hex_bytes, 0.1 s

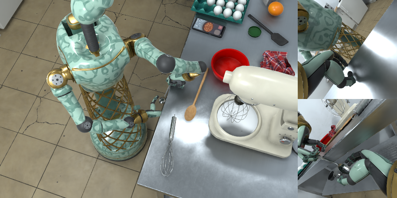R 17 1438 703, 39 5 92, 88 26 -39, 44, tips 13 11 104, 18 68 105, 3 68 105. L 77 1373 742, -7 98 -21, 95 0 -30, 10, tips 15 -23 90, 14 -55 91, 5 -36 62. Camera 2273, -3 90 44, 100 3 0

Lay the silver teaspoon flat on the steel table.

8047F88058008008008B58008338008007CD8008007CD800800800800800800800E02800800800800800800800800800
